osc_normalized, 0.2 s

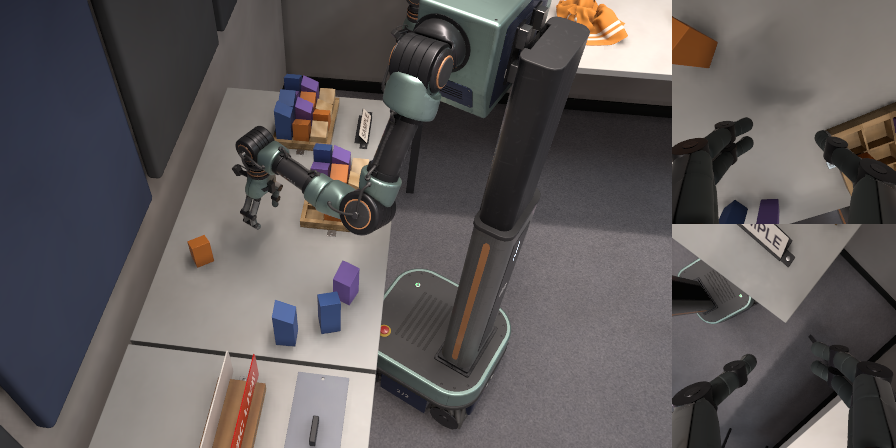R 382 -346 167, 0 0 -100, 92 -39 0, 59, tips 0 -39 145, 12 37 147, -12 38 147. L 399 374 116, 0 0 -100, -2 -100 0, 67, tips 0 43 145, 12 -42 147, -12 -42 147. Base. Camera -367 1161 1365, 36 -53 -77, -82 -57 0

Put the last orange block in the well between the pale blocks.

[0.000, 0.000, 0.000, 0.000, 0.000, 0.000, 0.05, 0.000, 0.000, 0.000, 0.000, 0.000, 0.000, 0.000, 0.000, 0.000, 0.167, 0.243, -0.009, 0.004, 0.002, -0.194, -0.08, 0.000, 0.000, 0.000, 0.000, 0.000, 0.000, 0.000, 0.000, 0.000, 0.000, 0.000, 0.000]
